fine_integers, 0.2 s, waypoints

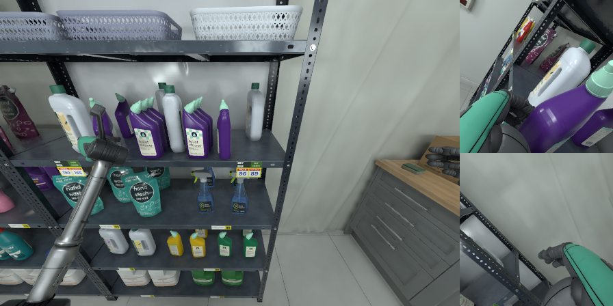R 336 -393 151, 55 79 -25, 82 -57 0, 96, tips 16 -18 120, 21 110 122, 4 111 123, -12 112 119, -28 109 99. L 591 440 91, 95 18 -26, 19 -98 0, 44, tips 15 -17 124, 20 -76 126, 4 -75 126, -13 -73 122, -27 -72 109. Base. Camera 94 2 299, 89 1 -46, 1 -100 0
33562,-39290,15062,-18735,-9826,-14585,9600,1559,-1761,11999,2104,11046,12228,389,11140,12274,-1206,11192,11920,-2783,10901,9878,59055,44005,9078,-23987,-2227,-18288,4373,1479,-1697,12436,2038,-7627,12564,375,-7513,12587,-1255,-7255,12165,-2723,-7199,10924,0,0,0

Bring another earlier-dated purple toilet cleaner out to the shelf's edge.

33564,-39280,15033,-18723,-9816,-14575,9600,1564,-1761,11999,2124,11313,12023,393,11142,12270,-1201,11207,11915,-2835,10959,9872,59000,43973,9218,-23975,-2228,-18303,2915,1654,-4600,11738,2097,-6073,12267,409,-6516,12345,-1215,-6728,12052,-2720,-7186,10923,-5,-10,-1
